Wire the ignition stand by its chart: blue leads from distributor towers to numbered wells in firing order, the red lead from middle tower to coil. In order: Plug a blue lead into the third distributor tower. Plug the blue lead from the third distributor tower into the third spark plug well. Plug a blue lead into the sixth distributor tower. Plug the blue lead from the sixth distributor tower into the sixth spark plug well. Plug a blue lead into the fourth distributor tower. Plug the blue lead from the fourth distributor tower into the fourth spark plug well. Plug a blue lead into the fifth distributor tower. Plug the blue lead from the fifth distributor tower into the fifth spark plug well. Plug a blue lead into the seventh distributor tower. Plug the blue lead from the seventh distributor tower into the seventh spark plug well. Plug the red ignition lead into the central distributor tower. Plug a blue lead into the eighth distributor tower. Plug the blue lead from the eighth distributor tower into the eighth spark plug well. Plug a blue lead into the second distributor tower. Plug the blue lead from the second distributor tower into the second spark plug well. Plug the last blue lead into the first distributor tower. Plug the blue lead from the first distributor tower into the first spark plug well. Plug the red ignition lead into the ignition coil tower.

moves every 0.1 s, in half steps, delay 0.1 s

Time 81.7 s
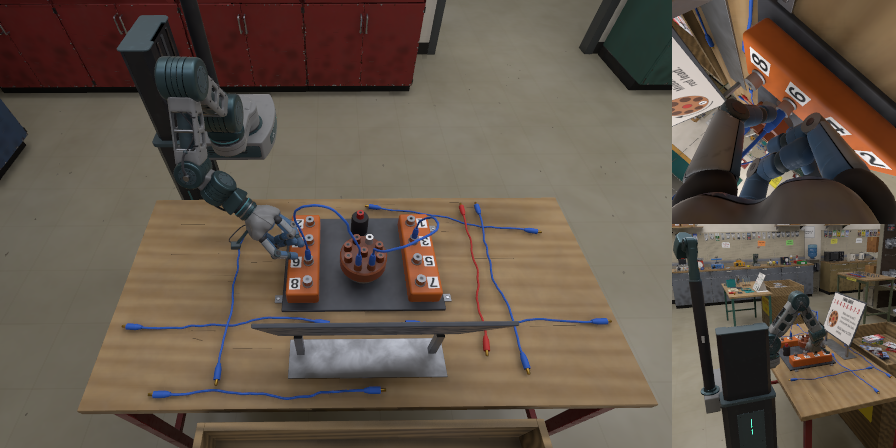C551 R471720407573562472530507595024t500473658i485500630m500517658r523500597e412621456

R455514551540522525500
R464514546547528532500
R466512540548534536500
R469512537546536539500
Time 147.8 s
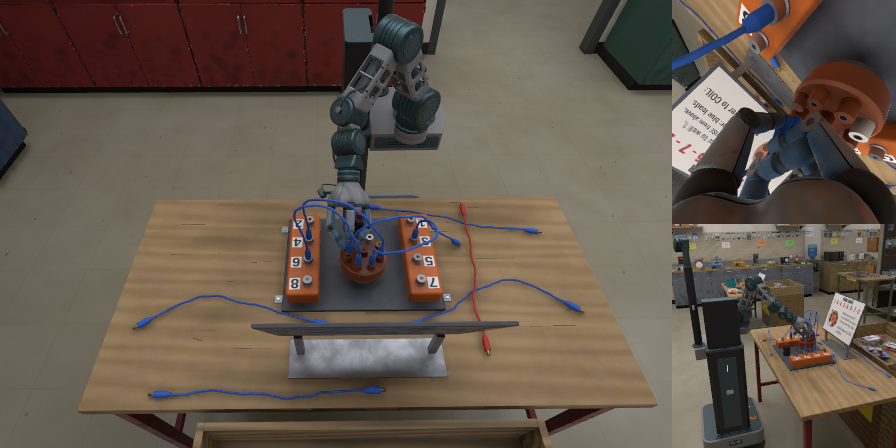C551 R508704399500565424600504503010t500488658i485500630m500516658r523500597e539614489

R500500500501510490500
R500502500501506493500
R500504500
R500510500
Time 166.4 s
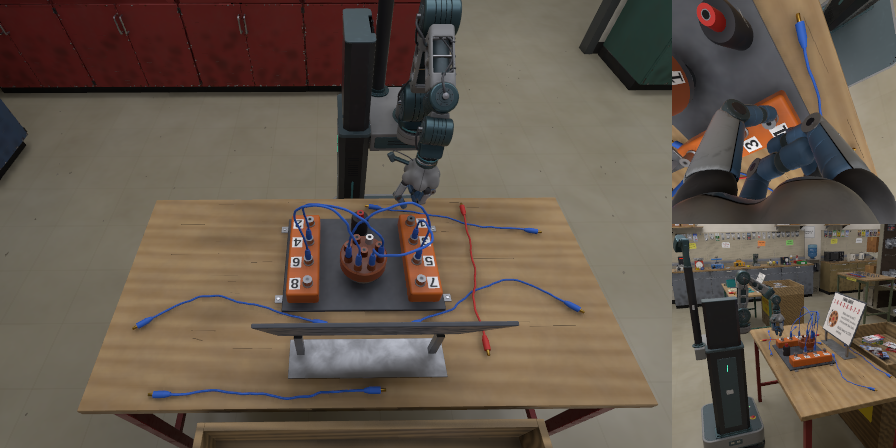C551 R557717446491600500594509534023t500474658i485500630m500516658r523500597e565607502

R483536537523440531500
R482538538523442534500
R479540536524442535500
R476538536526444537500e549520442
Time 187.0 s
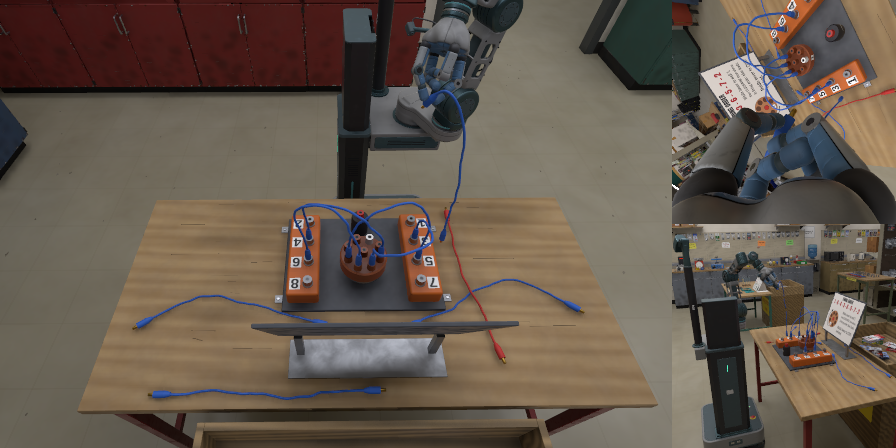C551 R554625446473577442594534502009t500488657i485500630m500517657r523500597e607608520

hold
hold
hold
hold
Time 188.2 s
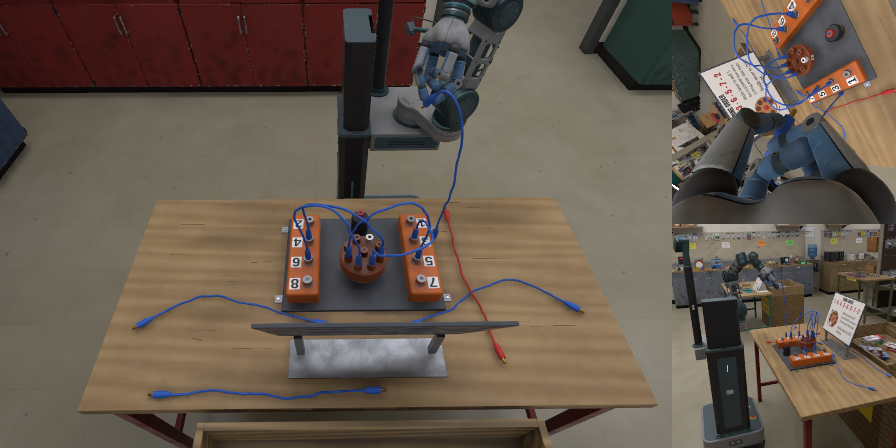C551 R554626446473577442594534502009t500488657i485500630m500517657r523500597e607608520

hold
hold
hold
hold
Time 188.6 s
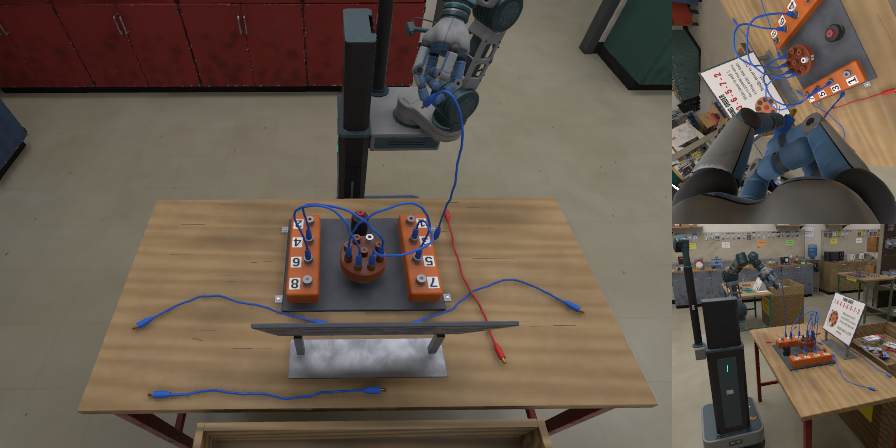C551 R554625446473577442594534502009t500488657i485500630m500517657r523500597e607608520

hold
hold
hold
hold
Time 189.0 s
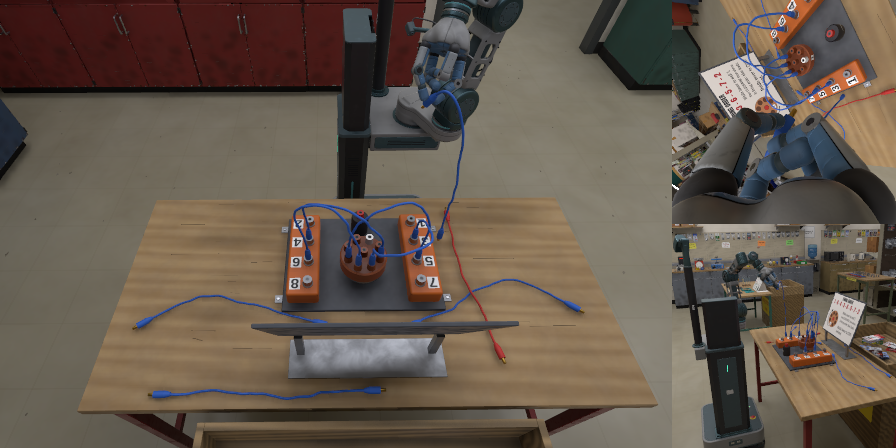C551 R554625446473577442594534502009t500488657i485500630m500517657r523500597e607608520

hold
hold
hold
hold
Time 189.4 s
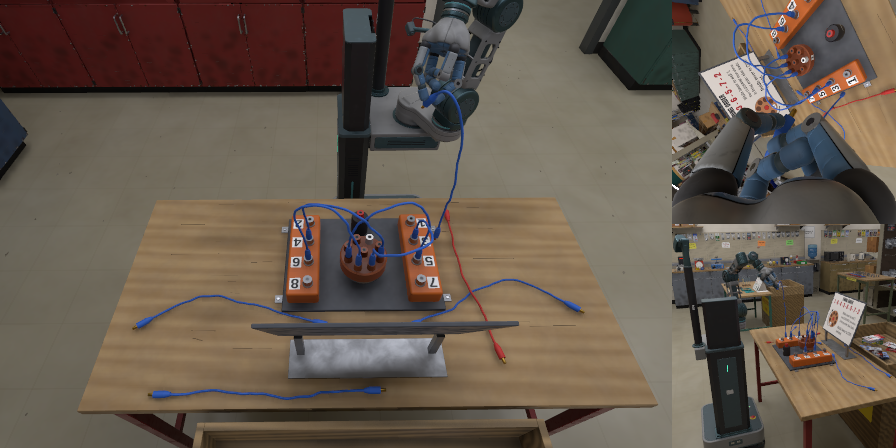C551 R554625446473577442594534502009t500488657i485500630m500517657r523500597e607608520

hold
hold
hold
hold
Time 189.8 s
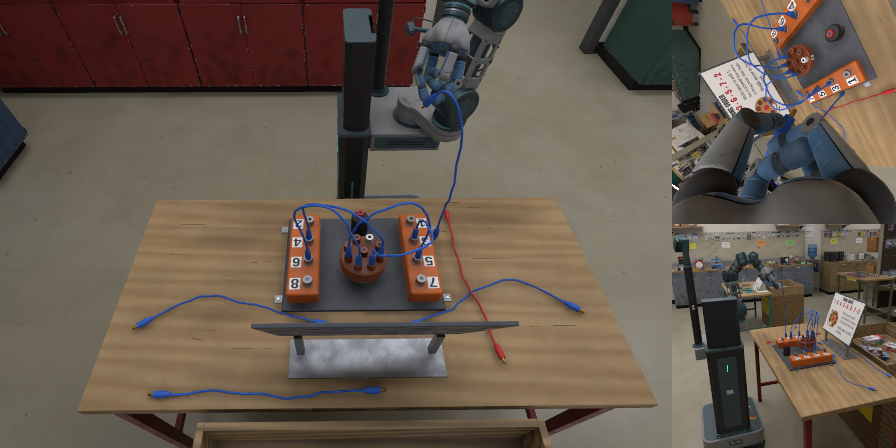C551 R554625446473577442594534502009t500488657i485500630m500517657r523500597e607608520

hold
hold
hold
hold
hold
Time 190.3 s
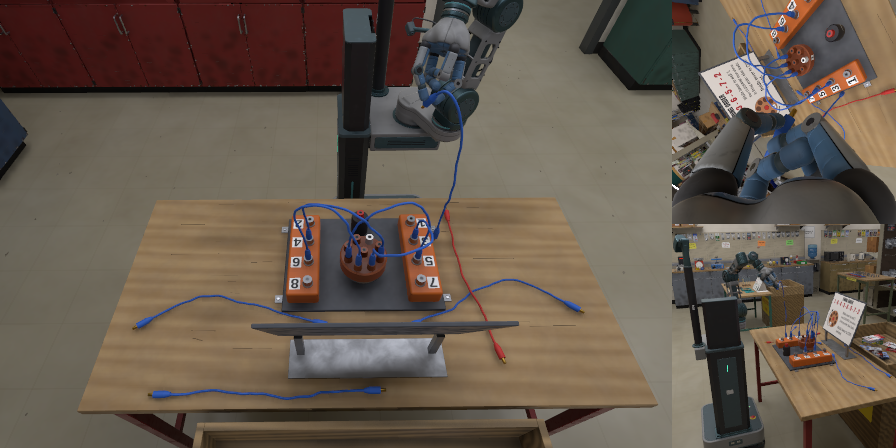C551 R554625446473577442594534502009t500488657i485500630m500517657r523500597e607608520

hold
hold
hold
hold
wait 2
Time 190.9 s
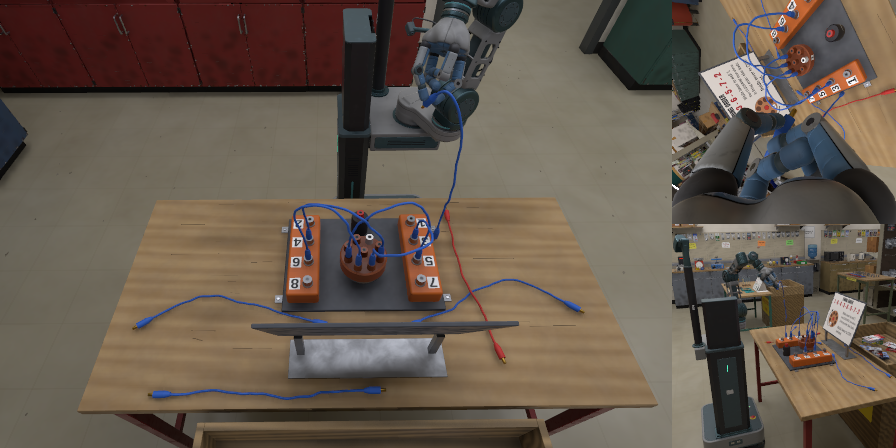C551 R554625446473577442594534502009t500488657i485500630m500517657r523500597e607608520

hold
hold
hold
hold
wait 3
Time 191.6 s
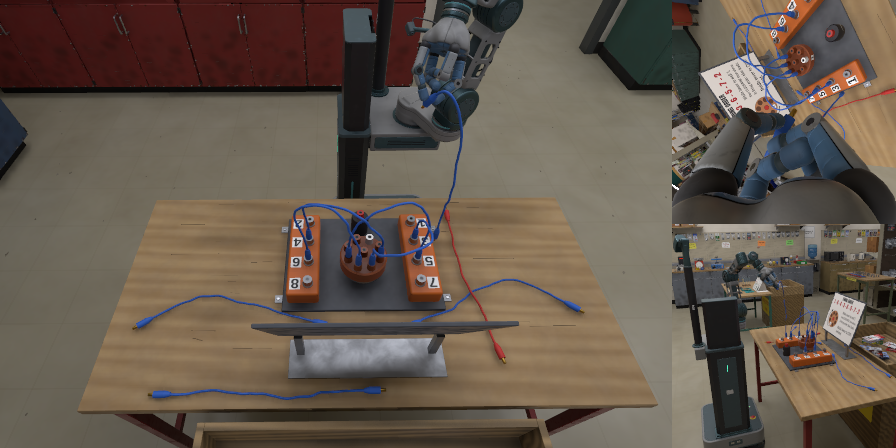C551 R554625446473577442594534502009t500488657i485500630m500517657r523500597e607608520

hold
hold
hold
hold
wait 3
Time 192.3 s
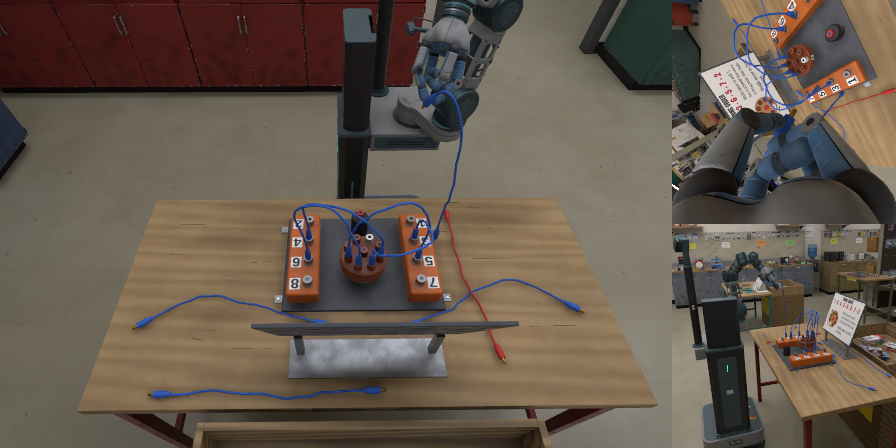C551 R554625446473577442594534502009t500488657i485500630m500517657r523500597e607608520

hold
hold
hold
hold
hold
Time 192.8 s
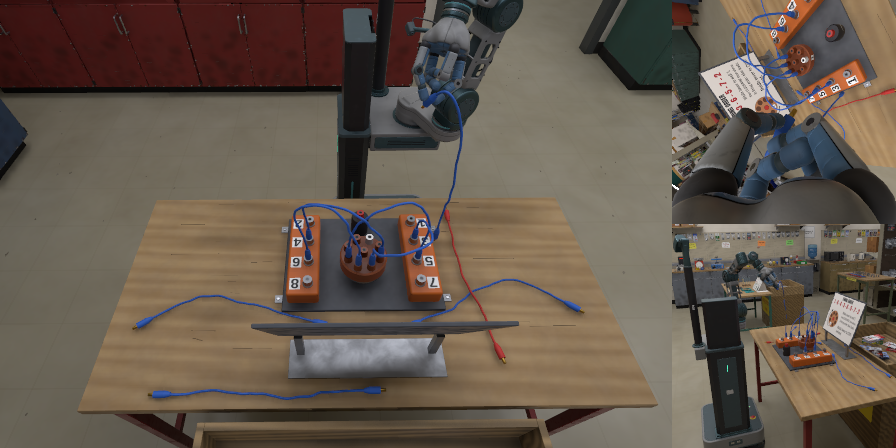C551 R554625446473577442594534502009t500488657i485500630m500517657r523500597e607608520

hold
hold
hold
hold
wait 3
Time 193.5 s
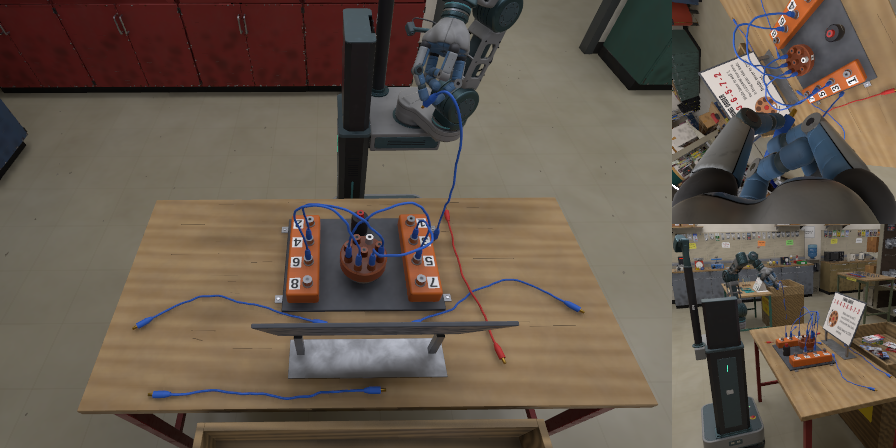C551 R554625446473577442594534502009t500488657i485500630m500517657r523500597e607608520

hold
hold
hold
hold
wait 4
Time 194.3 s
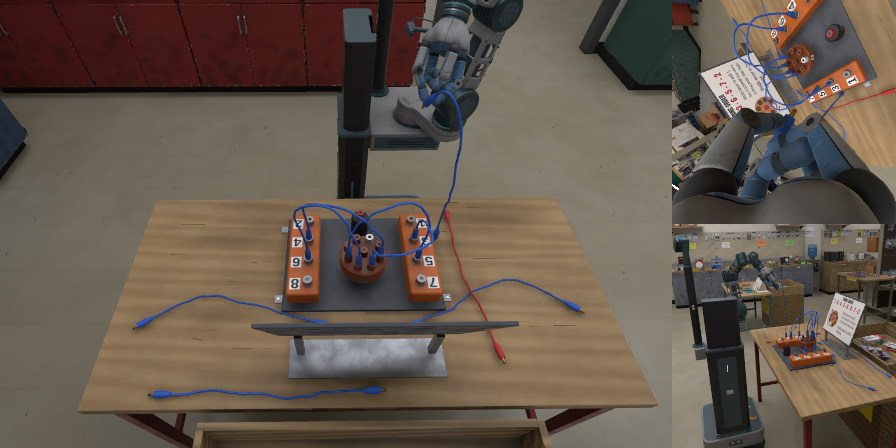C551 R554625446473577442594534502009t500488657i485500630m500517657r523500597e607608520

hold
hold
hold
hold
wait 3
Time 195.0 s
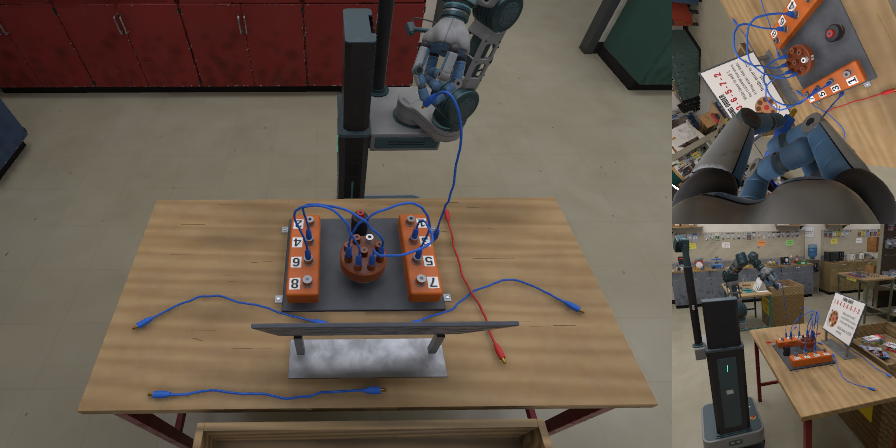C551 R554625446473577442594534502009t500488657i485500630m500517657r523500597e607608520

hold
hold
hold
hold
hold
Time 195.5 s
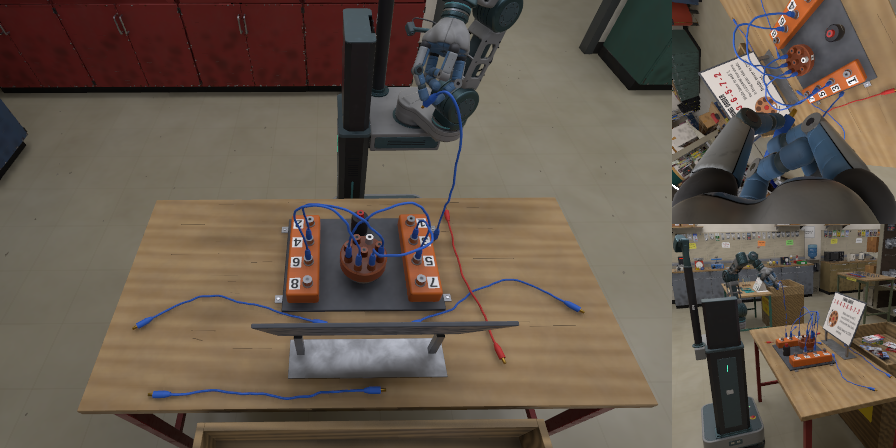C551 R554625446473577442594534502009t500488657i485500630m500517657r523500597e607608520

hold
hold
hold
hold
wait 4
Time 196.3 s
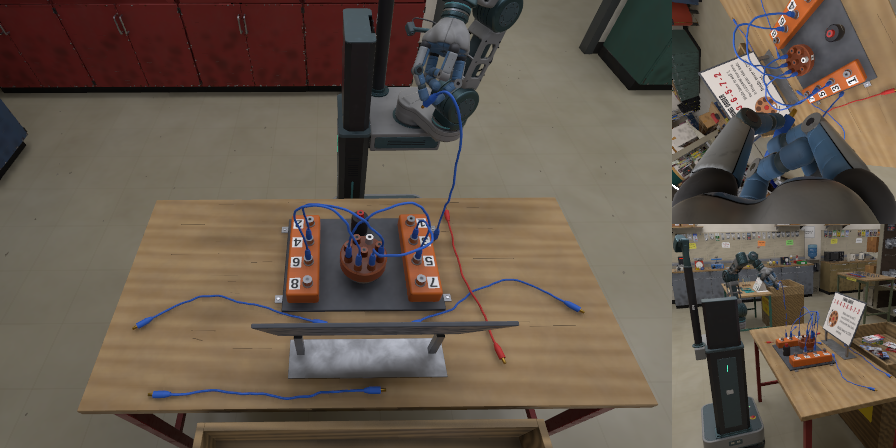C551 R554625446473577442594534502009t500488657i485500630m500517657r523500597e607608520

hold
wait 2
R537500505501498501500e529500531
R574500511503494503500e544504552
R592502515507486504500
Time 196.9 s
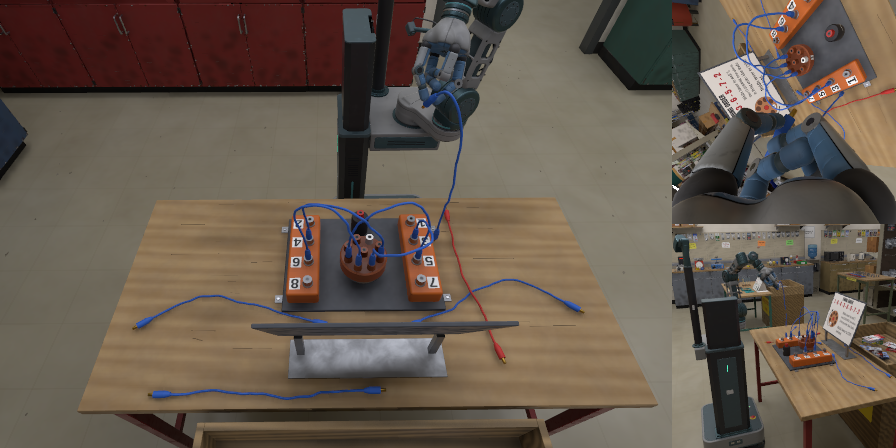C551 R555626446474577442594534502009t500488657i485500630m500517657r523500597e609608522

R582506511511482506500
R578514506516474507500e495510557
R585524508523460508500e493502550
R584536506528448511500e496486521
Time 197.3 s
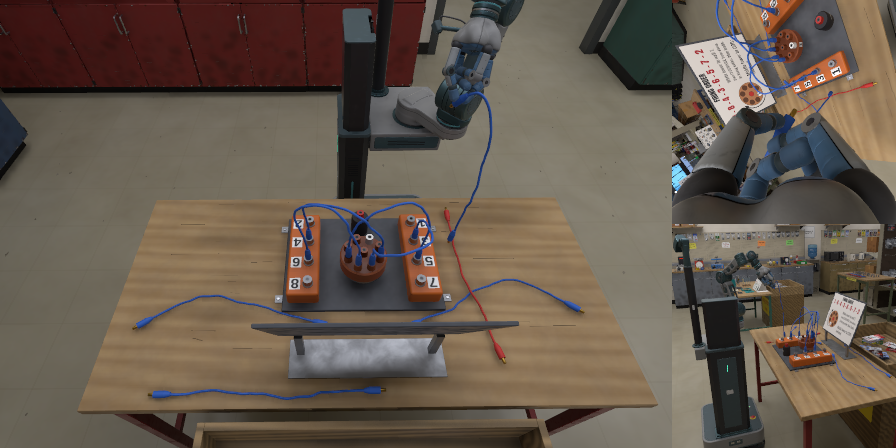C551 R574627448478581445591537517009t500488657i485500630m500517657r523500597e613610534

R568546499527442512500e493480485
R548554494524436512500e484484462
R530562490521434510500e478490459
R511570486517434508500e486494475
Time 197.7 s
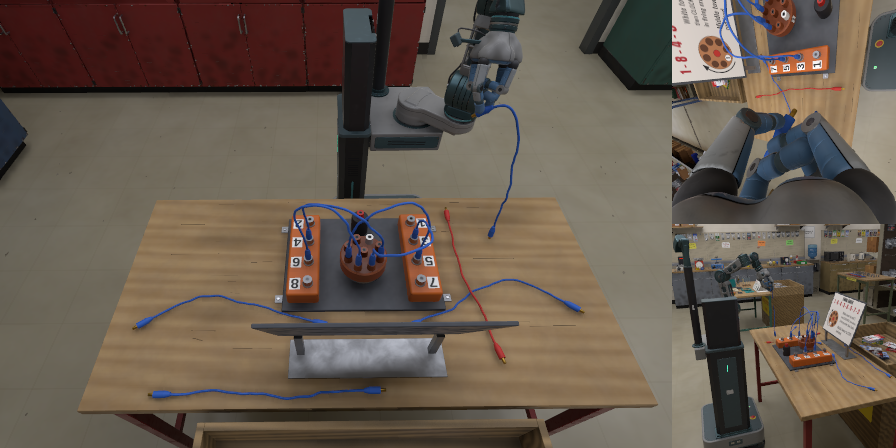C551 R589636449491589455572537559009t500488657i485500630m500517657r523500597e611607533

R488576480510442507500
R466580481503454506500
R440578478494474503500
R422574477486494500500
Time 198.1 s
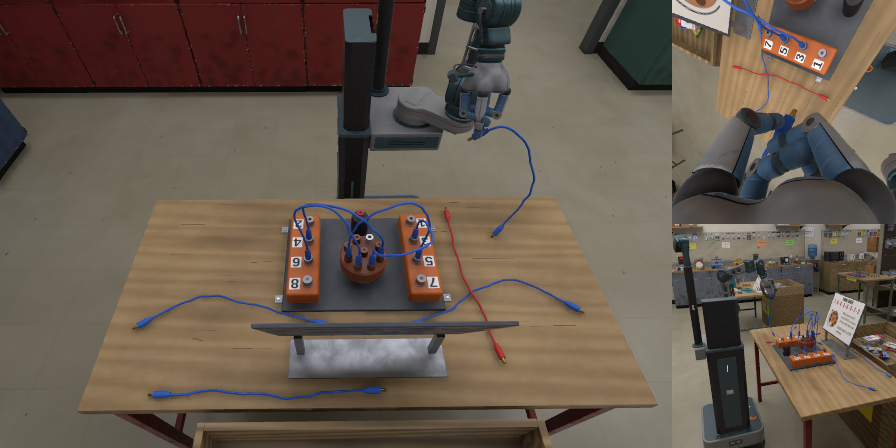C551 R589650446503593463542533585009t500488657i485500630m500517657r523500597e609607530

R411566480480514497500
R405558483477526495500
R402552483477536489500
R401548484477542483500
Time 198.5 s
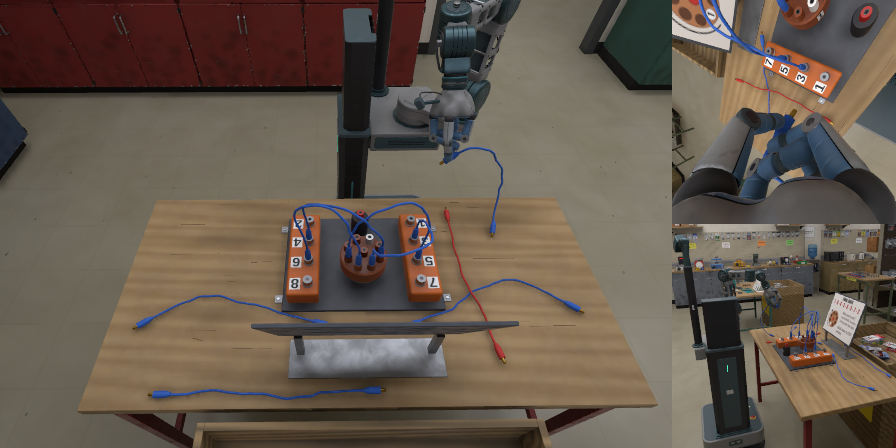C551 R573665441505589454541540582009t500488657i485500630m500517657r523500597e608607527

R401546484477544480500
R402544485477546478500
R402542485477546472500
R402540485478544468500
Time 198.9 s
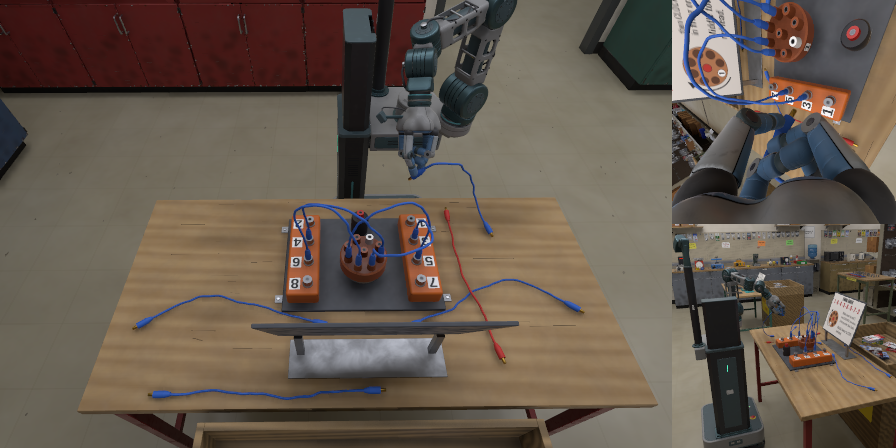C551 R553675437501580440566545560009t500488657i485500630m500517657r523500597e601607520

R401542484480544466500
R404544481481542465500
R406546478483538463500
R405548474484534462500
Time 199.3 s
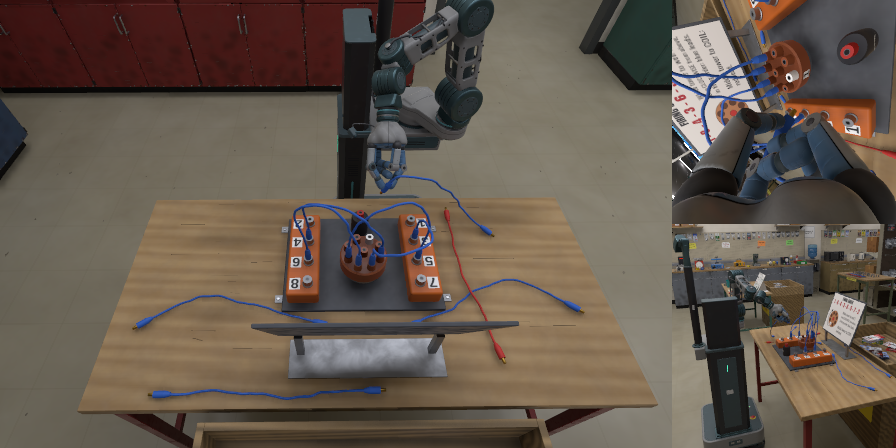C551 R533684434498571429589534531009t500488657i485500630m500517657r523500597e583608512

R408552466488528463500
R418554456491524469500
R441548440494516480500
R467538431496508490500
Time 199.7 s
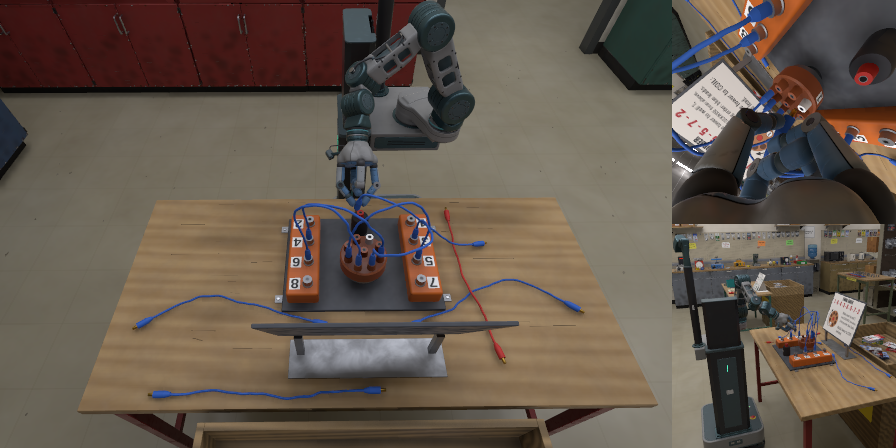C551 R512696426500564423599508506009t500488657i485500630m500517657r523500597e559615504

R485526432
R494516441
R498510451
R500506463500502500500
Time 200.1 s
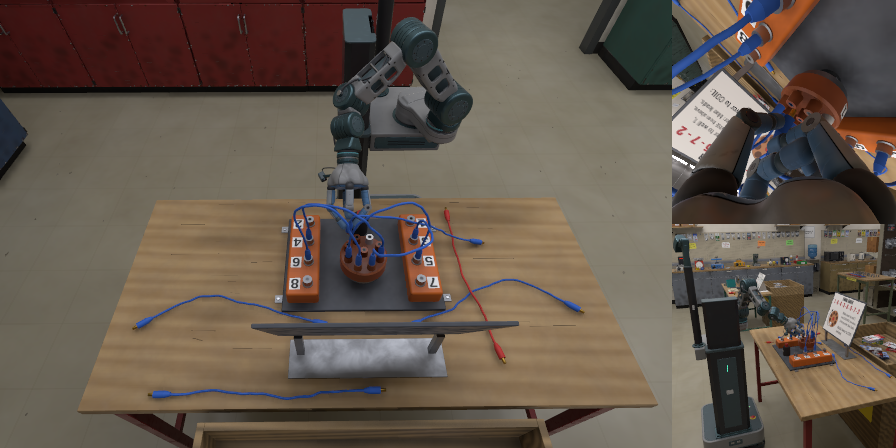C551 R508703413500563422600504504009t500488657i485500630m500517657r523500597e550621496

R498502482
R500500494
hold
hold
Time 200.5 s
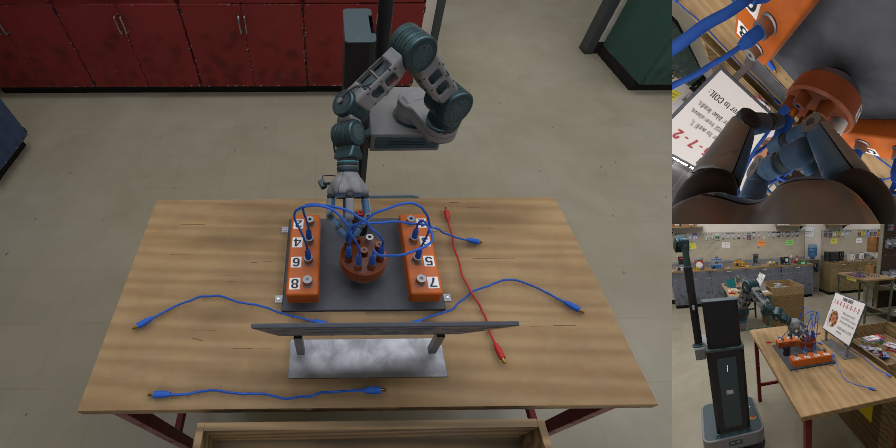C551 R508704408500563422600504503009t500488657i485500630m500517657r523500597e549622493

hold
hold
hold
R499500499500504494500
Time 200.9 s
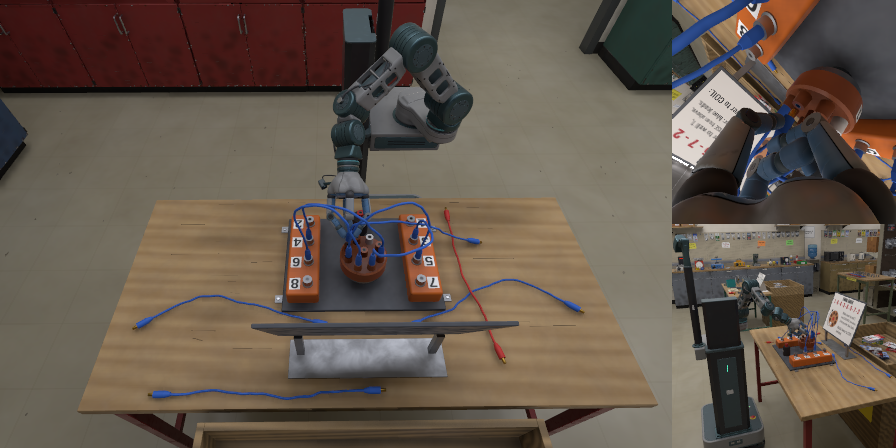C551 R508704408500563422600504503009t500488657i485500630m500517657r523500597e549622493

R497502500501508490500
R497504500500510489500
R499504499500510489500
R499504499500506492500
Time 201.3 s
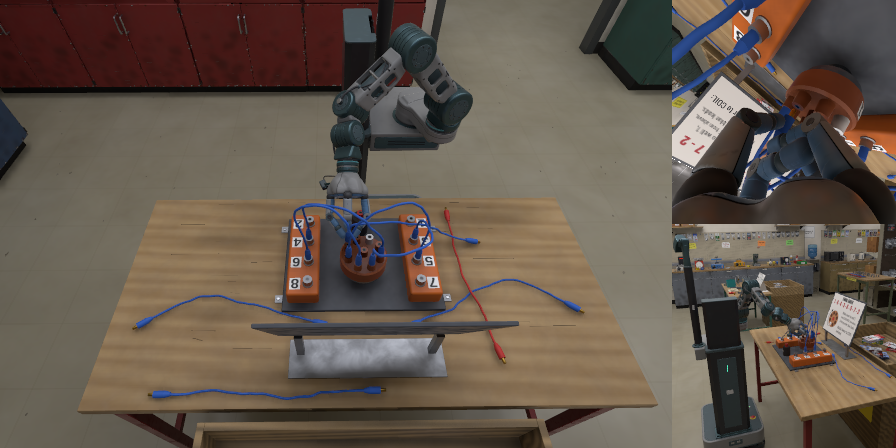C551 R507704408500563422600497497009t500488657i485500630m500517657r523500597e549622493

R500506500
R500510500
R500512500
R500512500
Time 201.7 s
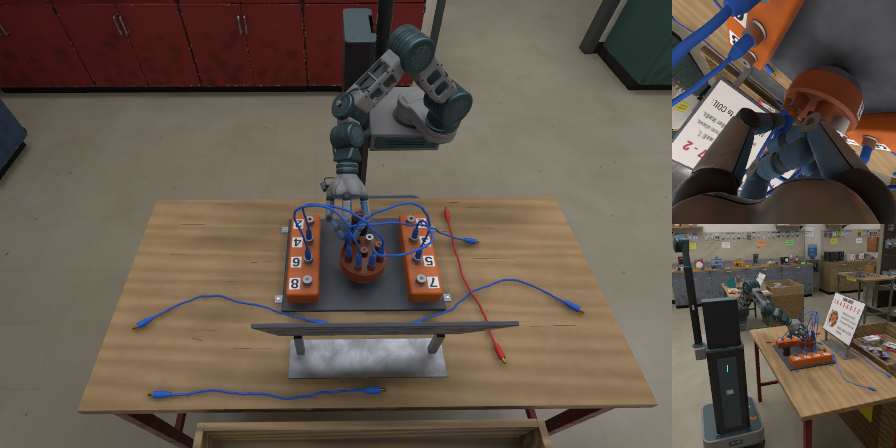C551 R507706407500563422600495495009t500488657i485500630m500517657r523500597e548623493

R500512500
hold
R500506500
hold
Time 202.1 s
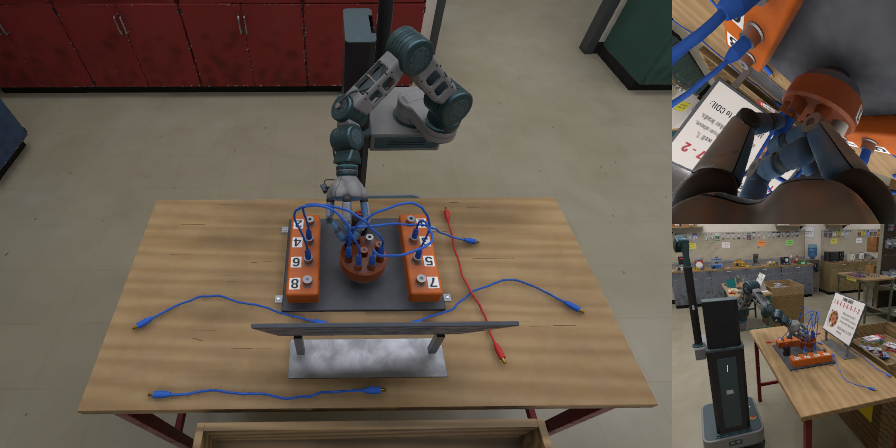C551 R507707407500562422600495496009t500489657i485500630m500517657r523500597e547624492

hold
R500510500
R500516500
R500520500
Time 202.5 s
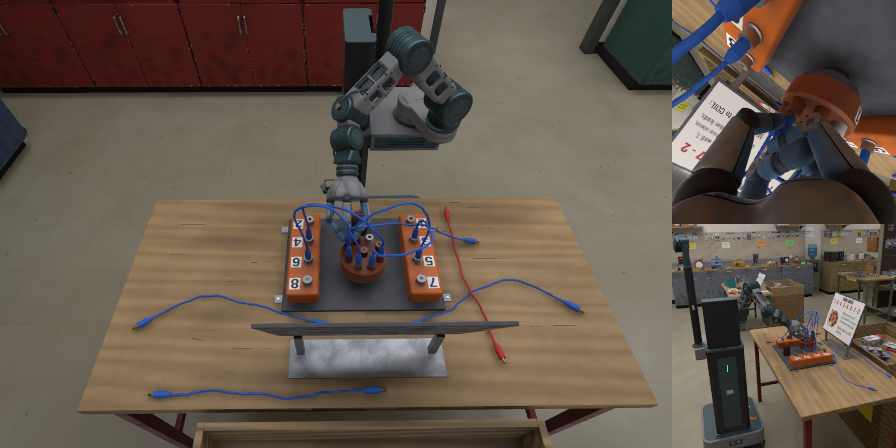C551 R507708408500562422600495496009t500489657i485500630m500517657r523500597e547624492

R500524500
R500528500
R500528500
hold
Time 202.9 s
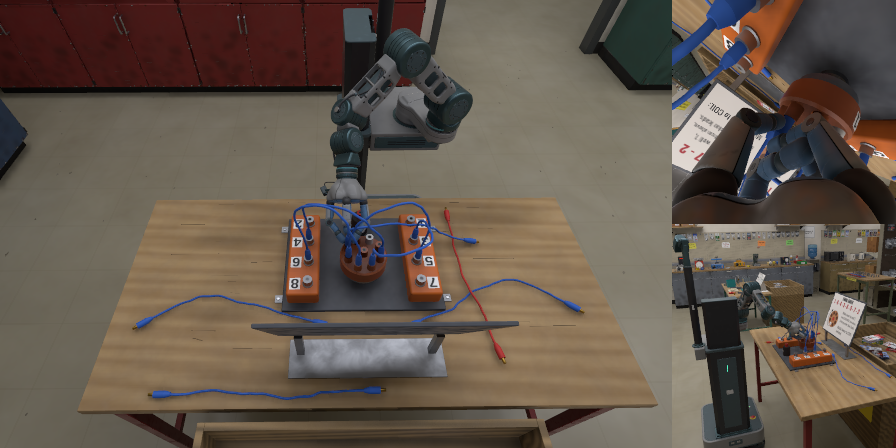C551 R507710408500562421600495496009t500489657i485500630m500517657r523500597e546625492

R500516497
hold
hold
R500506497
R501496499
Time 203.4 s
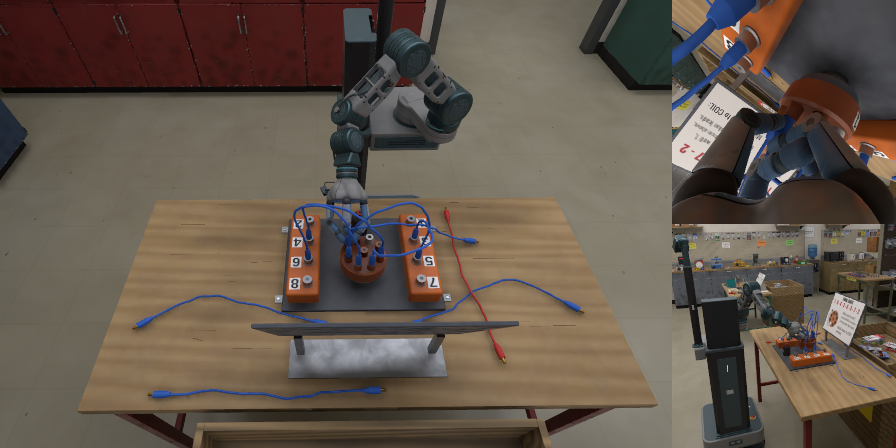C551 R507710408500562421600495496009t500489657i485500630m500517657r523500597e546625492

R500496497
hold
hold
Rt500490498m500504500
Rm500506499
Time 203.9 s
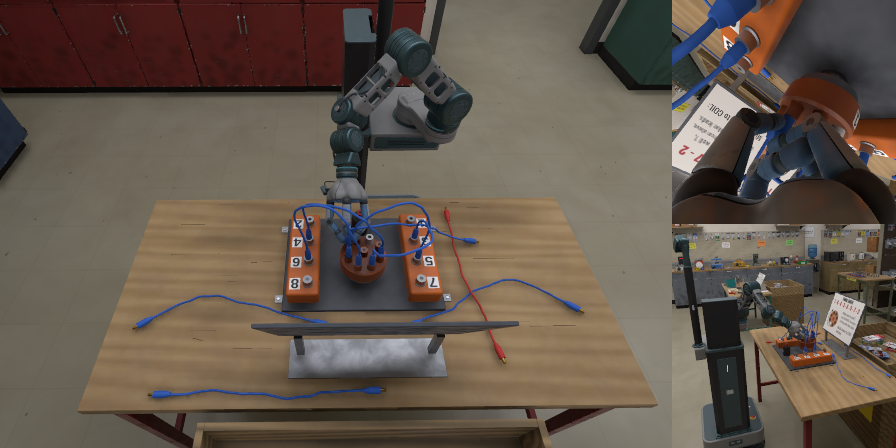C551 R507710408500563422600494495009t500489657i485500630m500517657r523500597e546624492

Rt500490498m500507499
R500498500t500486500m500506500
Rt500492502m500500501
Rt500496502m500497501
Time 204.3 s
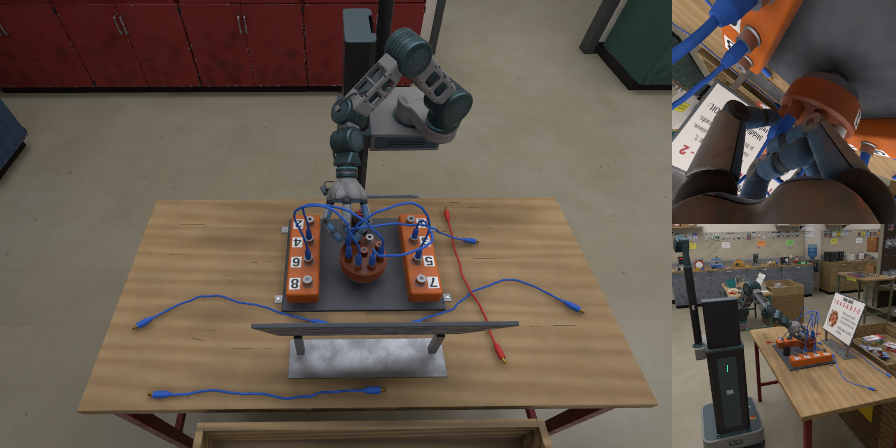C551 R507709407500563422600495495027t500477655i485500630m500523656r523500597e547624492

Rt500501502
hold
hold
hold
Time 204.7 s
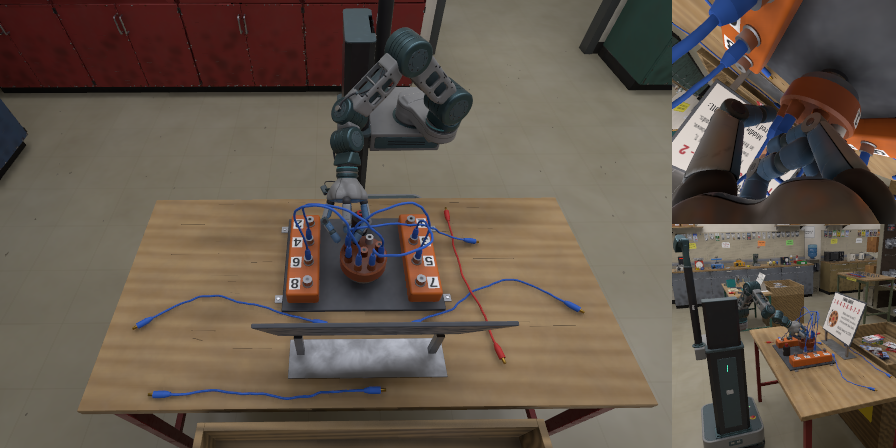C551 R507709407500563422600495495028t500473657i485500630m500520657r523500597e547624492

R500498508
R499496518
R499492530
R499488538
R499484552
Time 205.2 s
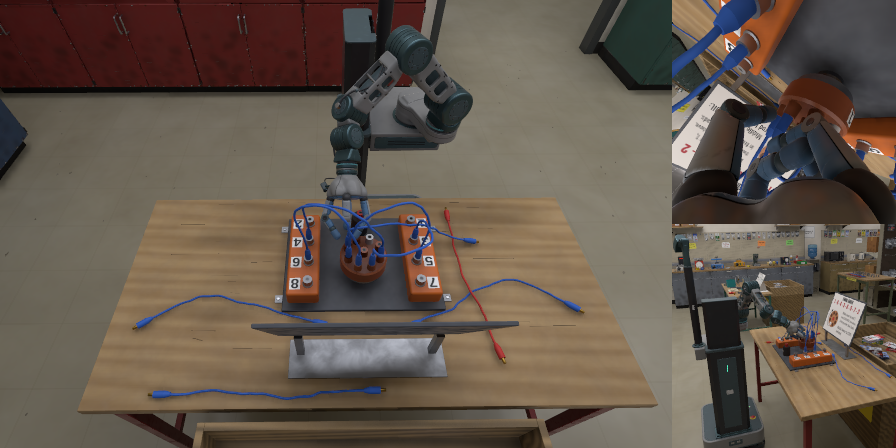C551 R507709411500563422600495495028t500473657i485500630m500520657r523500597e547623494

R503484562501502499500
R523494565506506494500
R547508560511512486500
R571514547520522477500
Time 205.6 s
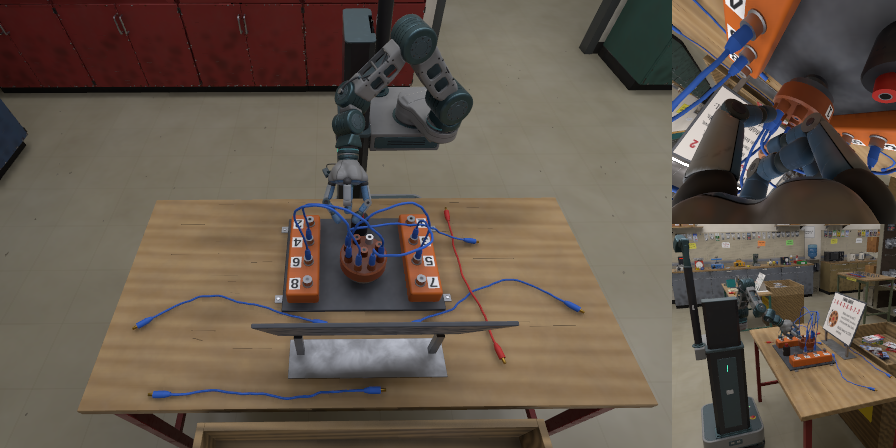C551 R508706421499563422600494494028t500473657i485500630m500520657r523500597e552619501

R584512535527530470500
R591508522532536470500
R591506513534540471500
R591506505534542474500
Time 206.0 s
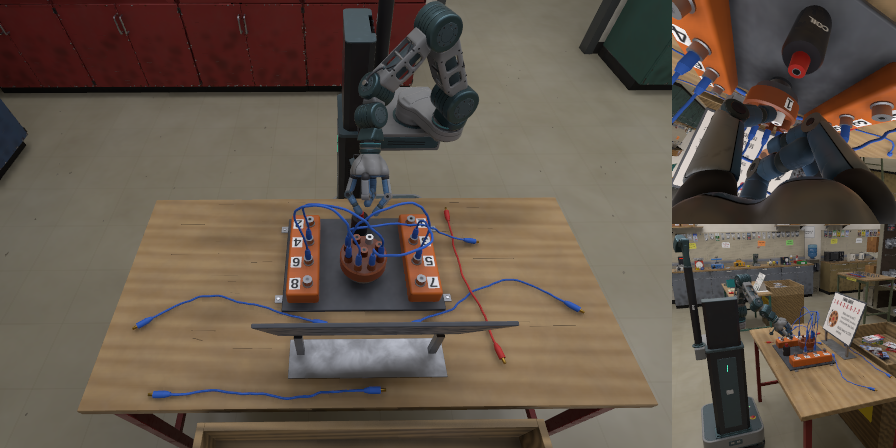C551 R526709431498576435593477471028t500474657i485500630m500520657r523500597e568613504

R591506502534542477500
R591508499535544478500
R589512498535544478500
R586518498535542476500
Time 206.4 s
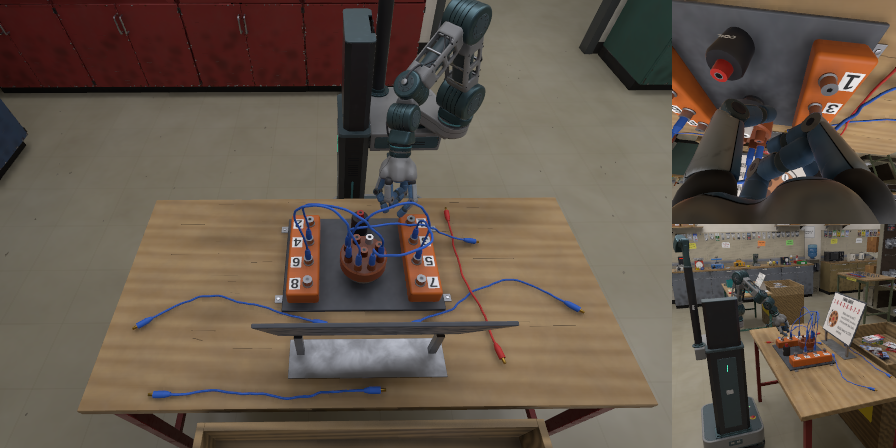C551 R544711432496589455574473439027t500474657i485500630m500520657r523500597e584610505

R585522496535542473500
R582524496535542473500
R581528495535540470500
R578532495534540469500
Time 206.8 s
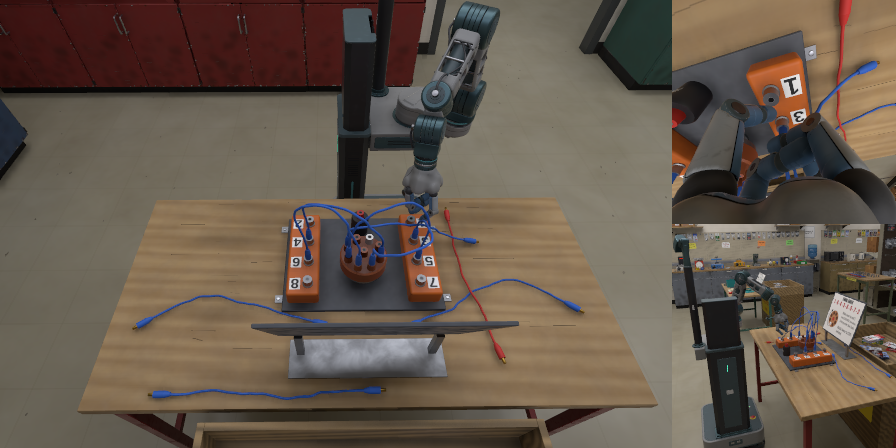C551 R562715432504598479546480414027t500474657i485500630m500520657r523500597e588611499

R578536492532540470500
R582538491531536474500
R586540489528532477500
R586542489522526480500
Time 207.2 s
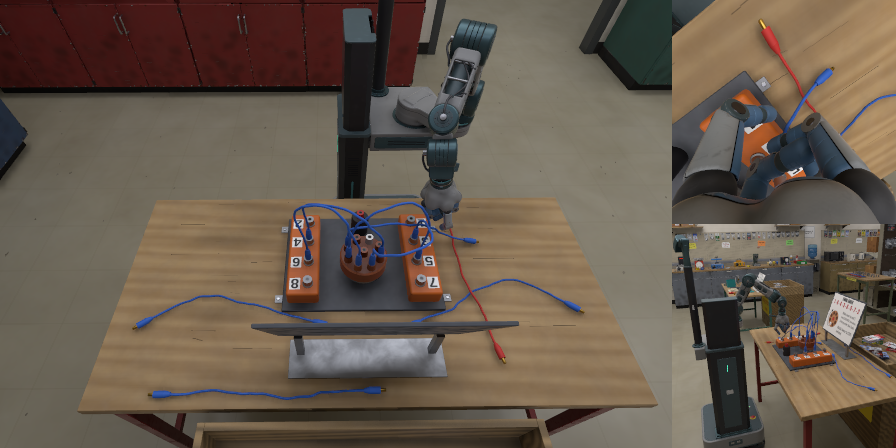C551 R580722431521598499517495402027t500474657i485500630m500520657r523500597e585617487

R585542488517520486500
R576538488510512490500
R562530491504506496500
R535516495500504497500
